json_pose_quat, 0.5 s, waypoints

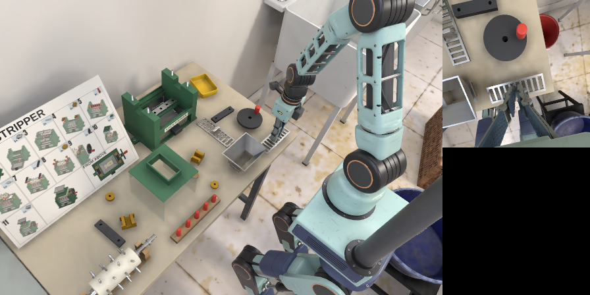R 336 -146 805, 0 0 -100, -1 -100 0, 7. Base. Camera 69 656 1749, 31 -52 -80, -75 -65 13
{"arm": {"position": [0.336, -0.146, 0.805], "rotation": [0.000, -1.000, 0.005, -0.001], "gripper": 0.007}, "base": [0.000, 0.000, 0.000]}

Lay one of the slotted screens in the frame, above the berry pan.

{"arm": {"position": [0.364, -0.113, 0.904], "rotation": [0.000, -1.000, 0.004, -0.001], "gripper": 0.000}}
